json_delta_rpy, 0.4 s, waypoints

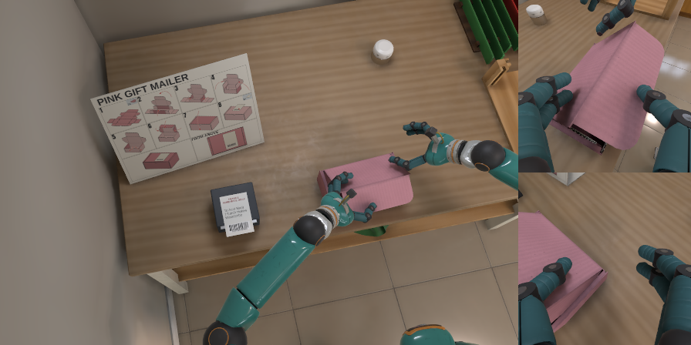R 622 -222 957, 60 43 -68, 63 -78 5, 80, tips 0 -49 146, 12 48 147, -12 47 147. L 539 -54 960, 30 -78 -54, -94 -33 -5, 79, tips 0 48 146, 12 -47 147, -12 -47 146. Base. Camera 281 317 2146, 32 -12 -94, -35 -94 0

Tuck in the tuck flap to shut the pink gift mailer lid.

{"right": {"position": {"x": 63.4, "y": 61.1, "z": -33.0}, "rotation": {"roll": -2.7, "pitch": 3.9, "yaw": 6.7}, "thumb": {"thumb_x": 0.0, "thumb_y": 0.3, "thumb_z": 0.0}, "index": {"index_x": 0.0, "index_y": 0.7, "index_z": -0.3}, "middle": {"middle_x": 0.0, "middle_y": 0.2, "middle_z": 0.0}}, "left": {"position": {"x": -0.1, "y": 0.0, "z": -0.3}, "grip": 0.61, "thumb": {"thumb_x": 0.0, "thumb_y": -0.1, "thumb_z": 0.9}, "index": {"index_x": 0.0, "index_y": -0.5, "index_z": 0.0}, "middle": {"middle_x": 0.0, "middle_y": 1.7, "middle_z": 0.1}}, "base": {"forward": -0.2, "left": 0.1, "turn_left": 0.0}}
